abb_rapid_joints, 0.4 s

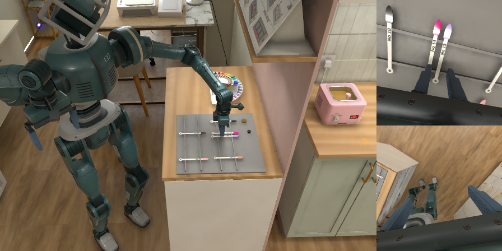R joints -15 132 41 99 -47 100 -146, 375 -300 506, 0 0 -100, 0 -100 0, 110. L joints 33 63 -46 89 67 -80 64, 430 419 54, 0 1 -100, 70 -71 -1, 30. Torso joints 490. Base. Camera 1137 -554 1191, -51 53 -68, 73 68 -1
T_ROB_R: MoveAbsJ [-15.5,132.0,41.0,98.6,-46.5,99.7,-146.5], vmax, fine, tool0;
T_ROB_R: g_MoveTo 110.0;
T_ROB_L: MoveAbsJ [32.9,62.5,-46.5,89.2,66.6,-80.3,64.0], vmax, fine, tool0;
T_ROB_L: g_MoveTo 29.9;
Set_torso [489.7];
Set_base [0.0,0.0,0.0];

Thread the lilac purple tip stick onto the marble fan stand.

T_ROB_L: MoveAbsJ [32.6,62.3,-46.6,89.0,66.5,-79.8,63.9], vmax, fine, tool0;
Set_base [-0.2,0.0,0.0];
